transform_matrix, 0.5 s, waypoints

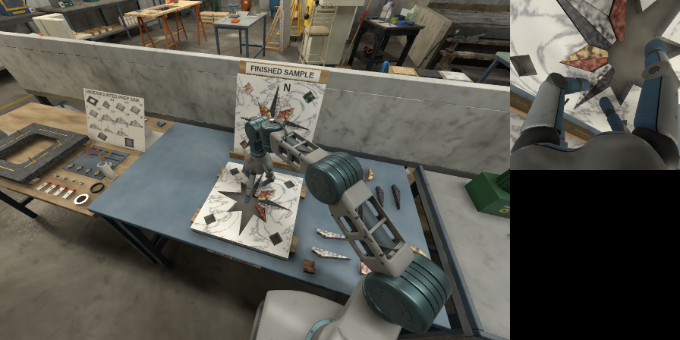R 521 336 64, 0 0 -100, 9 100 0, 32, tips 0 -26 157, 108 0 150, 0 25 157, -107 0 151. Base. Camera 16 188 697, 65 21 -73, 30 -95 0
matrix: -0.996 0.095 0.000 0.521 0.095 0.996 0.001 0.336 0.000 0.001 -1.000 0.064; gripper: 0.032; thumb: 0.000 -0.026 0.157; index: 0.108 0.000 0.150; middle: 0.000 0.025 0.157; ring: -0.107 0.000 0.151
base: 0.000 0.000 0.000

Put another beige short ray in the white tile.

matrix: -0.996 -0.094 0.001 0.495 -0.094 0.996 -0.003 0.156 -0.001 -0.003 -1.000 0.075; gripper: 0.036; thumb: 0.000 -0.027 0.158; index: 0.124 0.000 0.138; middle: 0.000 0.028 0.157; ring: -0.124 0.000 0.139
